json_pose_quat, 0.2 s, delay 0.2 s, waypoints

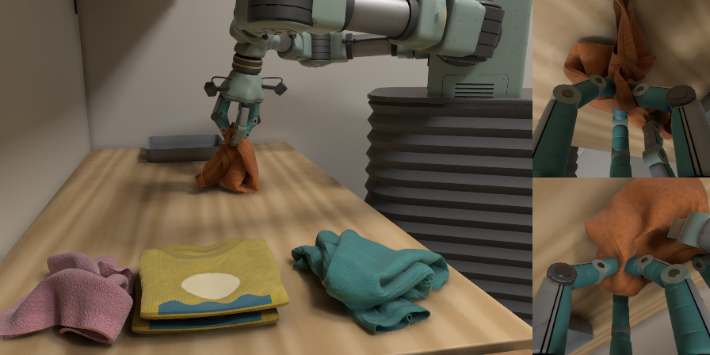R 522 116 109, 11 28 -96, 56 78 29, 6, tips 0 -12 144, 9 5 144, -9 4 144. L 497 196 109, 23 -9 -97, 97 10 22, 6, tips 0 11 143, 11 -2 143, -9 -7 143. Base. Camera 105 1187 289, 30 -92 -24, -95 -31 0
{"right": {"position": [0.522, 0.116, 0.109], "rotation": [0.010, 0.298, 0.943, 0.149], "gripper": 0.006, "thumb": [0.000, -0.012, 0.144], "index": [0.009, 0.005, 0.144], "middle": [-0.009, 0.004, 0.144]}, "left": {"position": [0.497, 0.196, 0.109], "rotation": [0.115, 0.669, 0.733, 0.045], "gripper": 0.006, "thumb": [0.000, 0.011, 0.143], "index": [0.011, -0.002, 0.143], "middle": [-0.009, -0.007, 0.143]}, "base": [0.000, 0.000, 0.000]}

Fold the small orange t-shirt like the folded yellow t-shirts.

{"right": {"position": [0.484, 0.104, 0.079], "rotation": [0.010, 0.297, 0.943, 0.150], "gripper": 0.000, "thumb": [0.000, -0.002, 0.139], "index": [-0.004, -0.002, 0.136], "middle": [0.005, -0.002, 0.135]}, "left": {"position": [0.459, 0.183, 0.079], "rotation": [0.116, 0.669, 0.732, 0.049], "gripper": 0.020, "thumb": [0.000, -0.010, 0.129], "index": [-0.019, 0.011, 0.118], "middle": [0.018, 0.011, 0.118]}}
